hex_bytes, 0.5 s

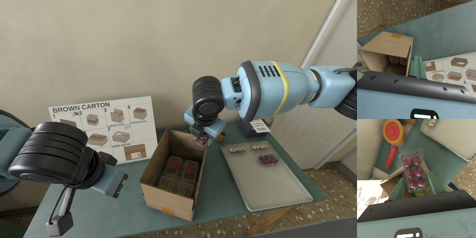R 81 379 353, 7 96 28, 78 12 -61, 58. L -160 378 179, 10 97 23, -94 2 34, 0. Base. Head -9 40. Camera 620, 0 64 76, 100 0 0

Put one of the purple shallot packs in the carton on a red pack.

4BA5067A29A779D4397FA800800800800800800FF2800800800800800
